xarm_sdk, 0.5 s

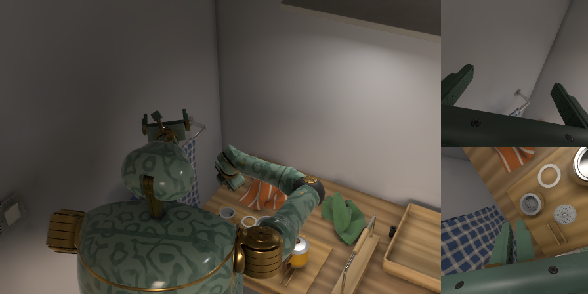R 569 -71 236, 41 13 -90, -63 -68 -39, 7. L 524 112 545, 95 29 -7, 29 -96 2, 110. Base. Camera -824 -339 1546, 76 16 -63, 17 -98 -4
right.set_servo_cartesian([569.1, -70.9, 236.2, -156.7, -11.4, -47.7])
right.set_gripper_position(55)
left.set_servo_cartesian([524.2, 112.4, 544.9, 165.9, -85.6, 31.0])
left.set_gripper_position(850)
base.move(0.0, 0.0, 0.0)

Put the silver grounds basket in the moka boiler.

right.set_servo_cartesian([569.6, -71.5, 184.8, -156.6, -11.4, -47.6])
right.set_gripper_position(66)
left.set_servo_cartesian([524.2, 112.0, 493.1, 165.4, -85.7, 31.5])
base.move(0.1, -0.2, 0.0)
